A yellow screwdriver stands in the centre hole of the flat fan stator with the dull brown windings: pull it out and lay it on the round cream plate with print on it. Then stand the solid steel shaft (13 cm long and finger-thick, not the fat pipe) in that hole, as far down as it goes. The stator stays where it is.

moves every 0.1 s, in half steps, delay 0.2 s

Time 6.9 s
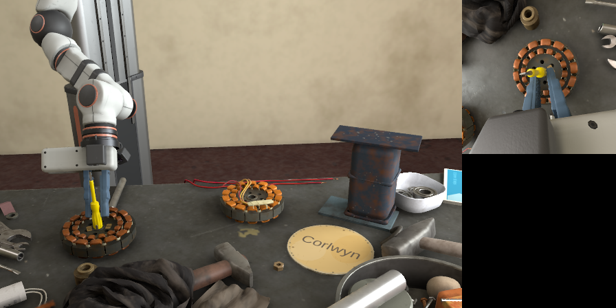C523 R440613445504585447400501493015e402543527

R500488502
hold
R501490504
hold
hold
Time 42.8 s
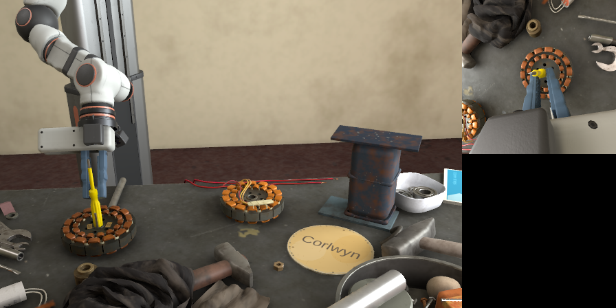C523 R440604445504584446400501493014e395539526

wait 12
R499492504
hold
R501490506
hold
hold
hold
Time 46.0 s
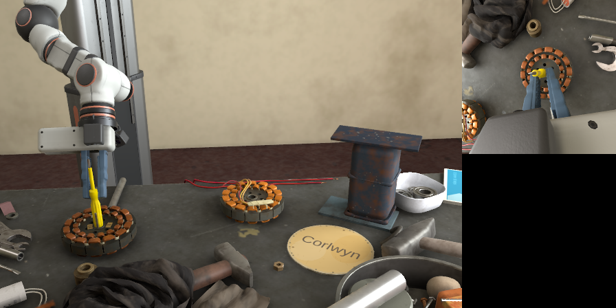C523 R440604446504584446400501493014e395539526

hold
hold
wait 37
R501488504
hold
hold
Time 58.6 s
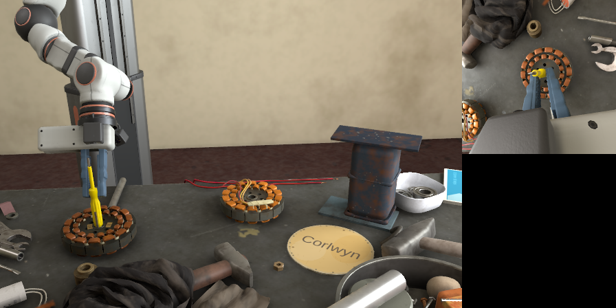C523 R440603445504584446400501493014e395539525

hold
hold
hold
hold
hold
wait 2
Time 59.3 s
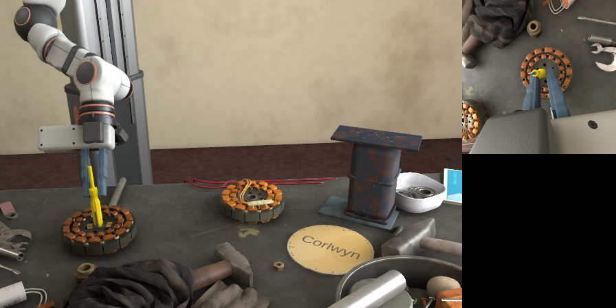C523 R440603445504584446400501493014e395539525

hold
hold
hold
hold
hold
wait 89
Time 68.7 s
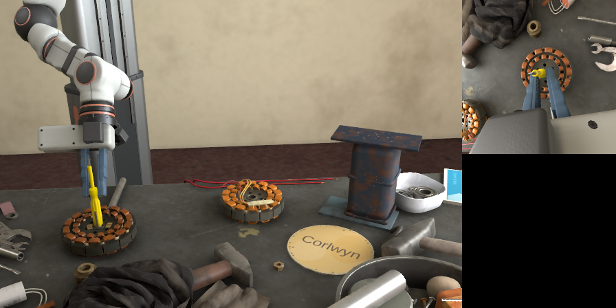C523 R440601445504583445400501493014e395539525

hold
R500504500
hold
hold
R508478501502504498500
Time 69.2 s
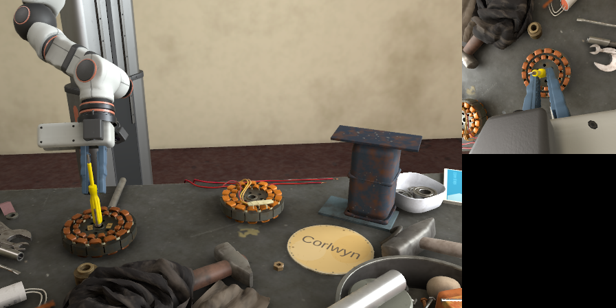C523 R440602446504583445400500493014e395539525

R520458499505510493500
R536454497510514486500
R547462493515520479500
R553466490517522477500
R553468492515522477500
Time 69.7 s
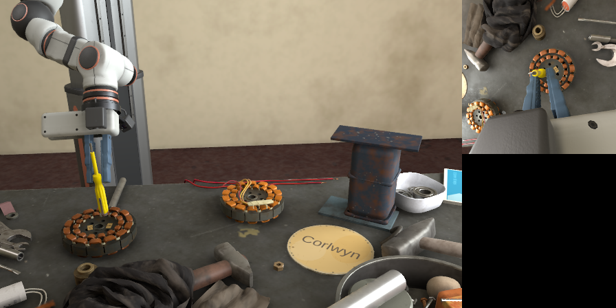C523 R445594445506586449400509502014e396537520

R552468494515522477500
R552468494515522477500
R553468492515522479500
R554468494517522477500
R554470494517522477500
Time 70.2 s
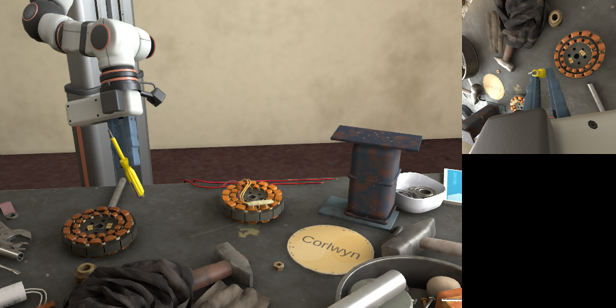C523 R460585442515590460408528527014e407537514

R551470492515522477500
R552468494515522477500
R552468494515522477500
R552468494515524477500
R552468494515524477500
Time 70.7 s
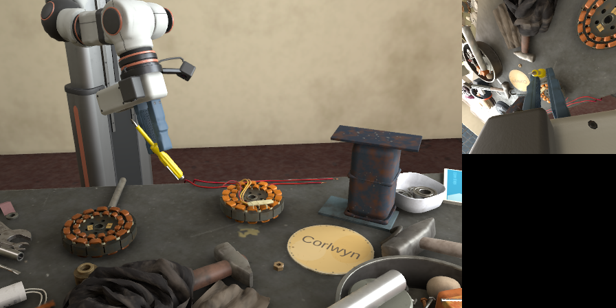C523 R474577440527591469424540551014e418535509

R551468492515522477500
R551468492515522477500
R552468494515522477500
R552468494515522477500
R552468494515522477500
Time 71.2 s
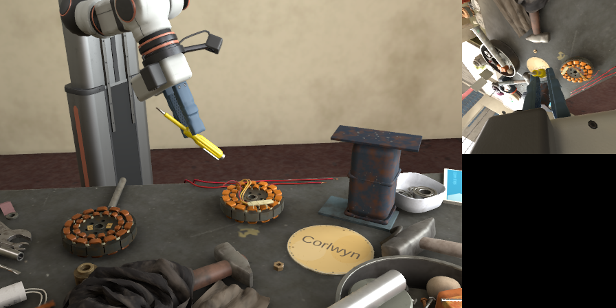C523 R489569437540588475447545572014e429531506

R550468494513522480500
R550468494513522478500
R552468494515524477500
R550466494515524477500
R550466494515522477500
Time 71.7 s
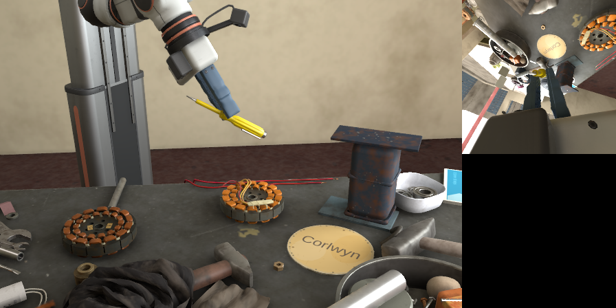C523 R503561434553582476474542587014e439526504

R550468494515522477500
R552468494515522477500
R552468494513522478500
R550468494513522478500
R550466494515524477500
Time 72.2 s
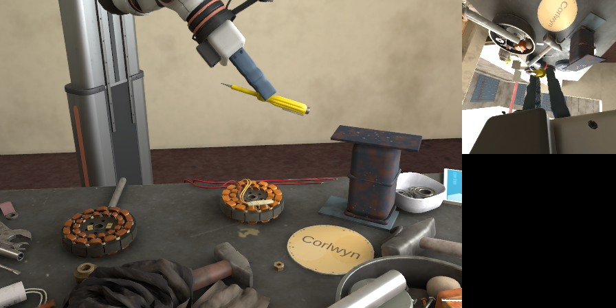C523 R518552431564573475503530595014e449519504

R550466494515524477500
R550468494515522477500
R550468494513522478500
R542470496511520480500
R534476497510516484500
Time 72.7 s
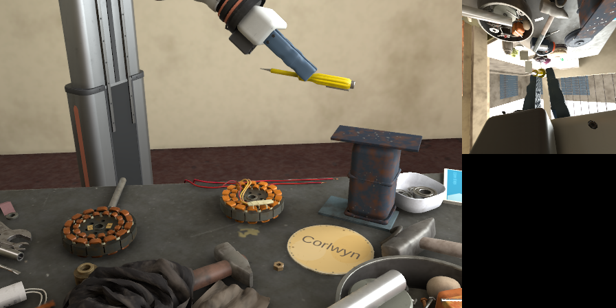C523 R532544429572562469529513595014e458510504

R528480498508514487500
R524482498506512489500
R512488502503506493500
R503494504502502498500
hold
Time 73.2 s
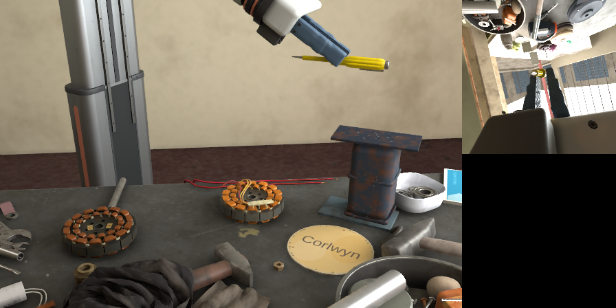C523 R541538427575555464543500590014e463500505

hold
hold
R499502506
R499508506e500508498
R499516504e500518498
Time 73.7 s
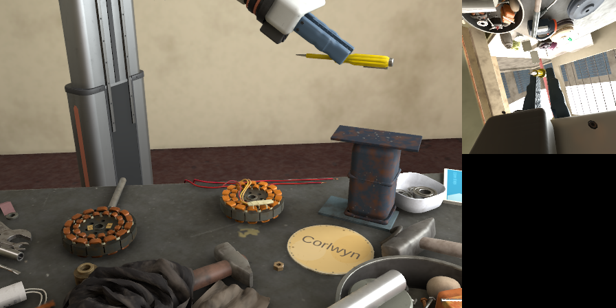C523 R541539427575555464544500590014e464498504

R497524505e500528498
R499530504e500526498
R499536504e500532498
R499542504e500540498
R499548504e500542498
